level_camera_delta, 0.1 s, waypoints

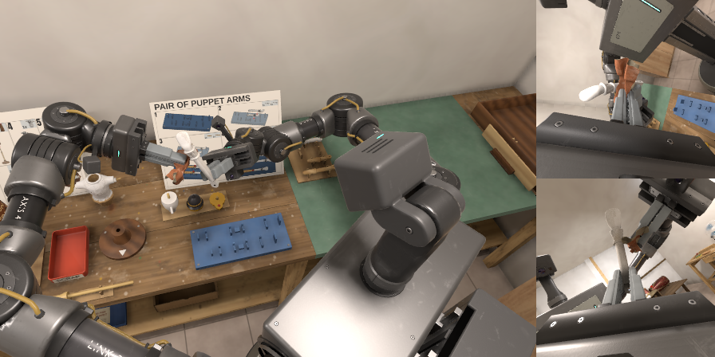R -87 589 455, -33 -48 -82, -89 44 10, 14. L -146 552 455, 96 27 -10, -28 96 -6, 2. Base. Camera 1047, 4 80 60, 100 -5 0

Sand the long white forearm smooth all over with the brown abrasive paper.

R500500501500500500486 L520512498500500500498 B500500500
